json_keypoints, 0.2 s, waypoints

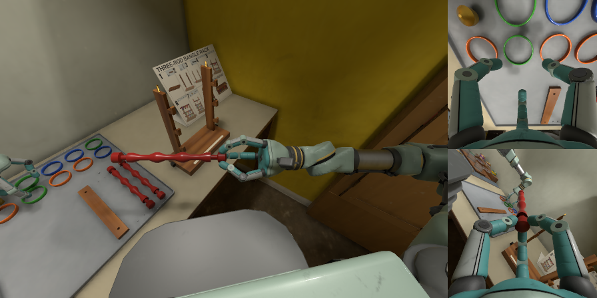R 342 -57 249, 16 99 4, 95 -16 26, 20, tips 0 -18 146, 15 9 146, -16 9 146. L 468 588 80, -1 0 -100, 96 -29 0, 75, tips 0 46 147, 40 -23 147, -39 -23 147. Base. Head -10 48. Camera 102 -12 552, 66 -12 -75, -17 -98 0
{"right": {"points": [323.4, -175.4, 243.2, 323.3, -53.7, 243.4, 361.1, -60.2, 253.8], "thumb": [0.0, -17.8, 145.7], "index": [15.1, 9.4, 145.7], "middle": [-15.7, 8.9, 146.0]}, "left": {"points": [468.6, 589.0, 200.3, 513.3, 574.6, 80.1, 422.4, 602.3, 80.5], "thumb": [0.0, 45.6, 146.6], "index": [39.7, -23.1, 146.5], "middle": [-39.0, -22.5, 146.7]}, "base": [0.0, 0.0, 0.000], "head": [-0.175, 0.838]}

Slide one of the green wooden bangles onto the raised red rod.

{"right": {"points": [323.4, -175.5, 242.9, 330.5, -55.1, 245.6, 354.0, -59.1, 252.0], "thumb": [0.0, -2.3, 137.8], "index": [-5.6, -1.1, 132.8], "middle": [5.2, -3.2, 132.3]}, "left": {"points": [475.7, 610.7, 172.2, 521.4, 596.9, 52.3, 430.5, 624.5, 52.2], "thumb": [0.0, 45.6, 146.1], "index": [39.7, -23.1, 146.4], "middle": [-39.0, -22.6, 146.2]}, "base": [0.0, -0.1, 0.000]}
